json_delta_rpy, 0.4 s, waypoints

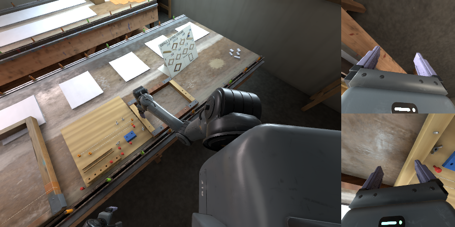R 402 -517 852, 0 0 -100, 20 98 0, 86. L 463 128 783, 0 0 -100, 0 100 0, 94. Base. Head -83 60. Camera 168 -66 1654, 6 -49 -87, -99 -12 0

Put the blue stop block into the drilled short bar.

{"right": {"position": {"x": 68.0, "y": 133.1, "z": 0.1}, "rotation": {"roll": 0.4, "pitch": -0.1, "yaw": -22.9}}, "left": {"position": {"x": -0.1, "y": 0.0, "z": 0.0}}, "base": {"forward": -0.2, "left": 0.2, "turn_left": 0.0}}
